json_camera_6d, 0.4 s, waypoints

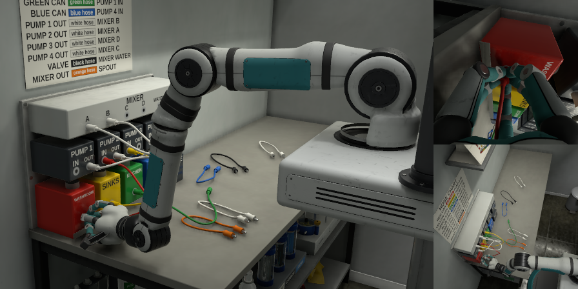R -335 198 1343, -73 -5 68, 42 -82 39, 10, tips 0 -12 145, 10 -3 146, 7 10 146, -8 13 146, -15 -4 146. Base. Camera 641, 3 -96 -29
{"arm": {"position": [-0.335, 0.198, 1.343], "rotation": [-0.538, -0.572, -0.619, 0.417, -0.819, 0.394], "gripper": 0.010, "thumb": [0.000, -0.012, 0.145], "index": [0.010, -0.003, 0.146], "middle": [0.007, 0.010, 0.146], "ring": [-0.008, 0.013, 0.146], "little": [-0.015, -0.004, 0.146]}, "base": [0.000, 0.000, 0.000]}

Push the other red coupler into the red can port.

{"arm": {"position": [-0.331, 0.195, 1.341], "rotation": [-0.540, -0.571, -0.619, 0.415, -0.820, 0.394], "gripper": 0.040, "thumb": [0.000, -0.030, 0.146], "index": [0.029, -0.009, 0.146], "middle": [0.018, 0.025, 0.146], "ring": [-0.018, 0.025, 0.146], "little": [-0.029, -0.010, 0.146]}, "base": [0.001, 0.000, 0.000]}
